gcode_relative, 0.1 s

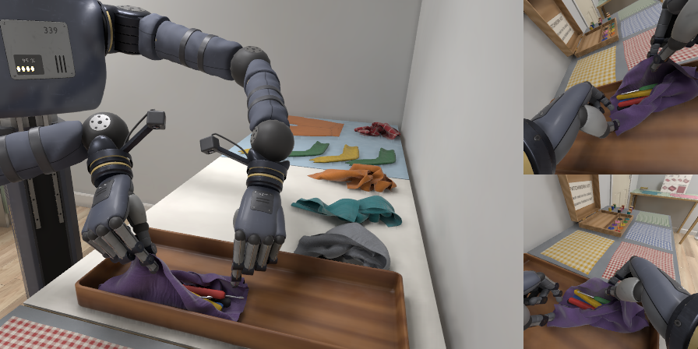R 605 -11 90, 46 32 -83, 62 -79 3, 0, tips 12 44 125, 16 54 126, 6 45 63, -10 43 56, -22 42 51. L 655 103 50, -10 -19 -98, -77 64 -5, 11, tips 14 -28 124, 15 -65 126, 7 -44 74, -10 -40 66, -22 -39 59. Base. Camera 1056 -220 401, -69 64 -34, 67 74 4

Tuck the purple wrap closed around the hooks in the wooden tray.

T2 G91 G1 X-0.4 Y0.0 Z-4.7 A0.0 B0.0 C0.0 S11.8
